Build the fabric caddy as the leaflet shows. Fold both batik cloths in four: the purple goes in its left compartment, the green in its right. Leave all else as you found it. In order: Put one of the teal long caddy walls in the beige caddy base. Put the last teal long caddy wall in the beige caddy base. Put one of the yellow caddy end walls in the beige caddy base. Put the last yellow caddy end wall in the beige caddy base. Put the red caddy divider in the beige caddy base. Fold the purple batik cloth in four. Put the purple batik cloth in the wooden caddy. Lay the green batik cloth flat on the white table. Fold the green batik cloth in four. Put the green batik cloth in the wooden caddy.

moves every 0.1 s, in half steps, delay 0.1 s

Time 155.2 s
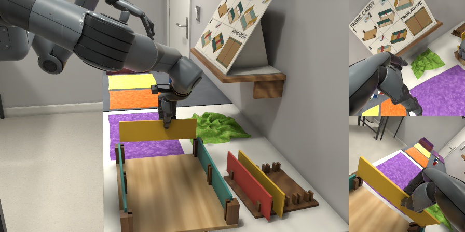C523 R495611512493600504472494596000t517537624i524554625m506553624r487550620e468530417 L466556569500600500404500472096t517513622i529394623m506393625r482393621e390577578

R502510499
R501508502
R501506502
R500506500
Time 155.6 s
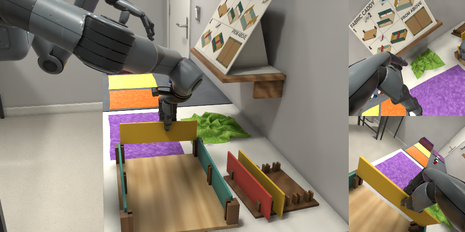C523 R496613512493600504472494596000t517537624i524554625m506553624r487550620e468532417 L466556569500600500404500472096t517513622i529394623m506393625r482393621e390577578

R499508498500500497500
R497512500502500496500i498479490m500497499r500495497
R497508500502500496500
hold
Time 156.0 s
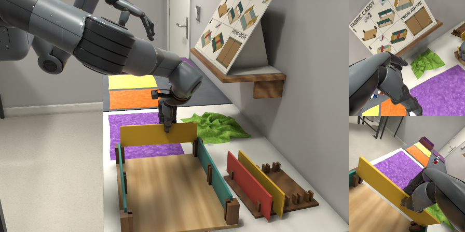C523 R496615512494600504472494596000t517537624i524554625m506553624r487550620e468533417 L466556569500600500404500472096t517513622i529394623m506393625r482393621e390577578

hold
hold
R500518500
R500538500
